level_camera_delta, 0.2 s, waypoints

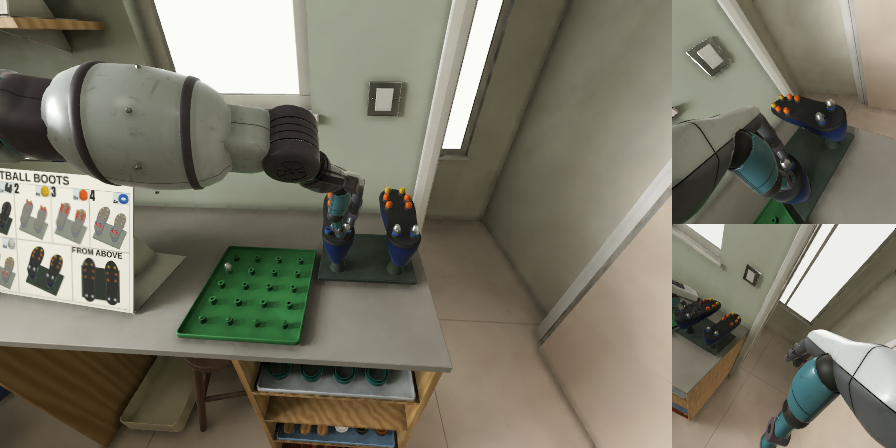R 449 44 202, 0 100 0, 5 0 100, 119, tips 21 -14 152, 30 130 154, 6 130 155. L 21 342 469, 3 100 6, -51 7 -86, 10, tips 21 -37 153, 24 -80 155, 9 -53 90. Base. Head 3 36. Camera 514, 0 59 81, 100 0 0

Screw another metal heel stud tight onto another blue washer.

R501501501500500500500t500500500i500500500 L500499499501417500499t500500500i500501500m500499503 B500500500 E501500
